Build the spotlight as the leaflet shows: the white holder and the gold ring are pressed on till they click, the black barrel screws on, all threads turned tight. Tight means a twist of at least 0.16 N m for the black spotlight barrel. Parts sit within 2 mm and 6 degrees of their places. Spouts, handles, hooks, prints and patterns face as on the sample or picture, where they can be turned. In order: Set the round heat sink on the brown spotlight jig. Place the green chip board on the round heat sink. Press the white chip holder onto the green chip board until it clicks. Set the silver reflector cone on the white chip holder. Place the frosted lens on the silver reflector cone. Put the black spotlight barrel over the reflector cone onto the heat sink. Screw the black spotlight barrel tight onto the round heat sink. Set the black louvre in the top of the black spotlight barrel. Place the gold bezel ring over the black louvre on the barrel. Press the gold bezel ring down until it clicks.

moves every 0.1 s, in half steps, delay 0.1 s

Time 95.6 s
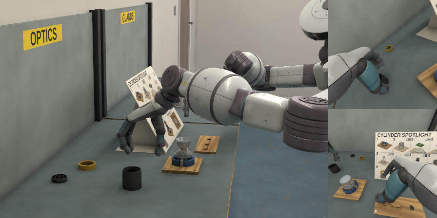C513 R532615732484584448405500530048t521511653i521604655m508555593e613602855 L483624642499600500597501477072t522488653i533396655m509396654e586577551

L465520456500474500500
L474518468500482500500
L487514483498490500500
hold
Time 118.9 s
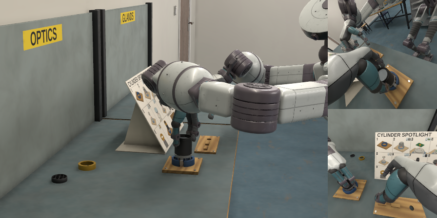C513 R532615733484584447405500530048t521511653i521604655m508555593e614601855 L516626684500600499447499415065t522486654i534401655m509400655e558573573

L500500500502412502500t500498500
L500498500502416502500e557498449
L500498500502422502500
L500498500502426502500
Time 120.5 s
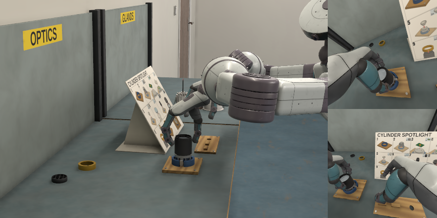C513 R532615732484584448405500530048t521511653i521604655m508555593e613601855 L516626684500600501595500530064t522485654i534400655m509400655e557567575

L500500500496458500500i500505500e463488548
L500500500496482500500t500496500i500505500m500506500
Lt500496500i500505500m500501500
Lt500501499i500505500
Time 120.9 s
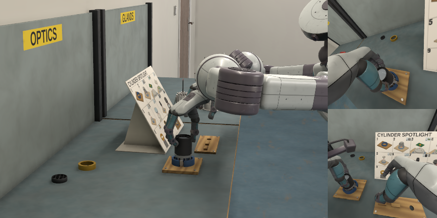C513 R532615732484584448405500530048t521511653i521604655m508555593e613601855 L516626684500600499584500554055t522481654i534406655m509405655e549565585

Li500501500m500500499
L500500500500510500500t500496500m500504499
L502500500500530500500t500492500i499503500m500505499
L502500500500554500500t500489499i499504499m500506499
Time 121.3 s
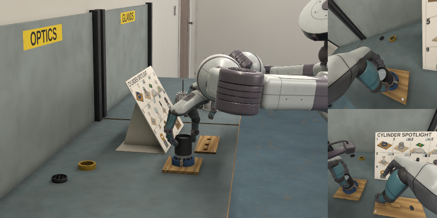C513 R532615733484584447405500530048t521511653i521604655m508555593e613601855 L516626684500600499587501549054t522481653i534408655m509406655e549565585

L502500500500576498500i499505499e561514424
L500500498502590498500t500490499i500505499m500507499
L500500498502596500500e581522417
L502500498502592500500
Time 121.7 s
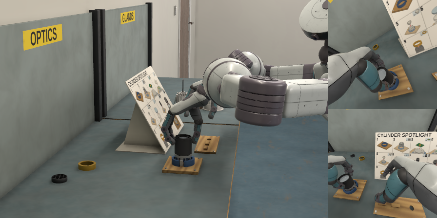C513 R532615732484583447405500530048t521511653i521604655m508555593e613601855 L516626684501600498600499492052t522480653i534409654m509407655e561568571

L500500498504584498500
L500500498504580498500
L500498498504576498500e534508472
L500500498502572498500
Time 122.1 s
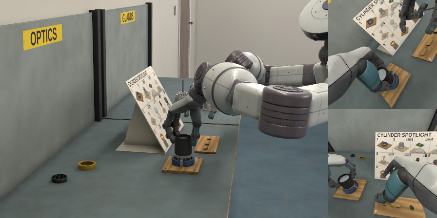C513 R532615732484584447405500530048t521511653i521604655m508555593e613601855 L516626684500600498576499435052t523480654i534409654m509407655e573572559

L498500500502570498500
L498500500502570498500
L498500500502570498500t498489498e481496513
L498500500500572498500
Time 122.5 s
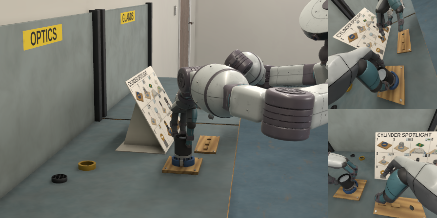C513 R532615732484584448405500530048t521511653i521604655m508555593e613601855 L516626683500600499532499405052t523480654i534409654m509407655e575573558

L498500500500576498500
L500500502500580498500
L500500500498588498500e441500552
L500500500498586498500t499494500i500502500m500504499
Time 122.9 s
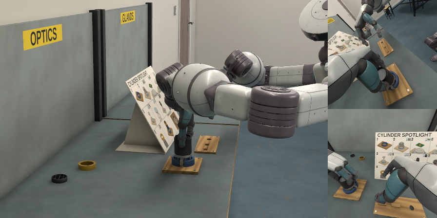C513 R532615732484584448405500530048t521511653i521604655m508555593e613601855 L517626683499600500474499403051t522480653i534409654m509407655e567573564

L498500502498568498500t500499500i500501500m500501500
L500500502498546498500t500501500i500499500m500499500e461496542
L500498500498524498500
Lt499500500i500498500m500498500
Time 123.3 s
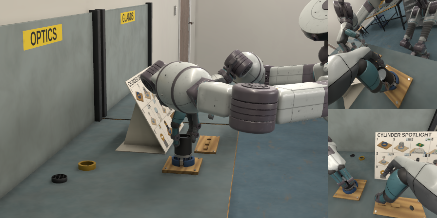C513 R532615732484584448405500530048t521511653i521604655m508555593e613601855 L517626683500600500435500424054t523482653i534408655m509406655e557573574

L500498500t499501500
L500498502498492500500t499504500i500496500m500496500
L500498502500474500500t499505500i500493500m500494500
L500500500500452500500
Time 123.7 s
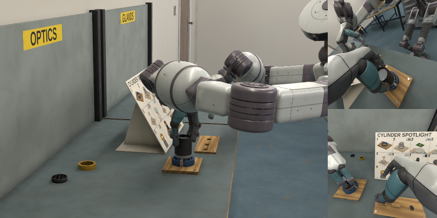C513 R532615732484584447405500530048t521511653i521604655m508555593e613601855 L516626684500600499437499422059t522484653i534405655m509403655e556573575

L500500498500428502500t499500500m500497499e551494449
L500500500502414502500t500498500i499499500
L500498500504414502500
L500500500502420502500
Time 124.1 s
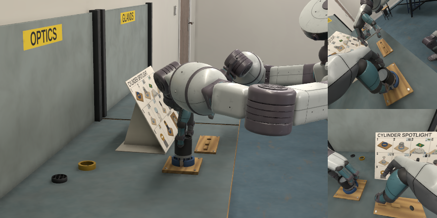C513 R532615732484584447405500530048t521511653i521604655m508555593e613601855 L516626683500600498487498401065t521485653i534400655m509399654e566572566

L500500500502424500500
L500500500502428502500e532494474
L500500500502430502500
L502498500502430502500
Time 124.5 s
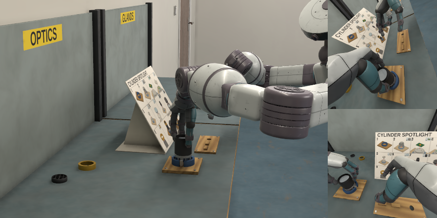C513 R532615732484584447405500530048t521511653i521604655m508555593e613601855 L516626683501600498542498409064t521485653i533400655m509399654e574572559

L500500500502430502500
L500500502500428502500
L500502502500422502500
L498502502500416502500
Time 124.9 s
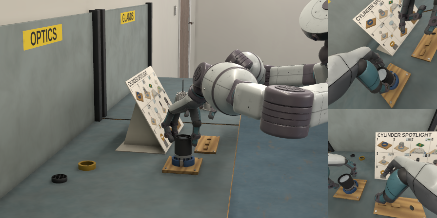C513 R532615732484584448405500530048t521511653i521604655m508555593e613601855 L516626683501600499583499444064t521485653i533400655m509399654e574572559

L498500502498412502500e436482554
L498500502498408502500
L500500502498406502500e419474585
L500500500498410502500t500497500i500502500m500502500
